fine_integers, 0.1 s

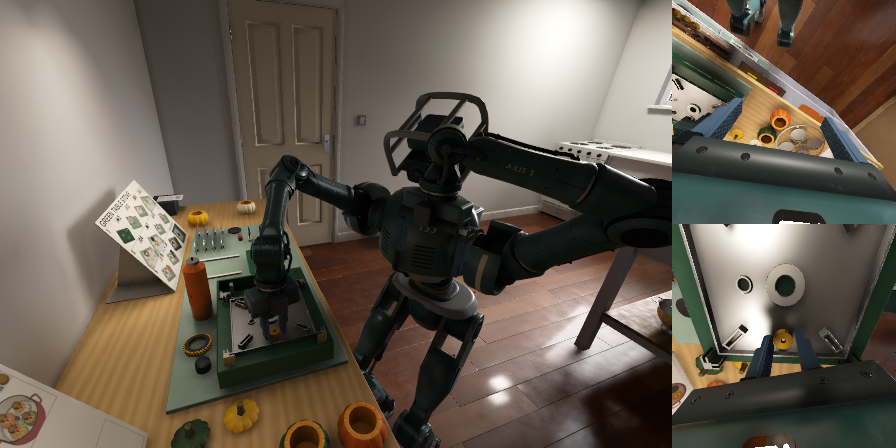R 515 -66 98, 1 0 -100, -99 12 -1, 31. L 308 171 327, 0 0 -100, 0 100 0, 110. Base. Camera 777 419 618, -62 -67 -42, -74 67 2
51488,-6611,9789,-20713,23481,-82,3069,30848,17088,32681,-16,31415,-20,11000,0,0,0

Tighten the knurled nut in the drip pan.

51486,-6583,10060,-25489,18244,-86,3069,30857,17076,32678,-17,31416,-18,11000,-1,-3,0
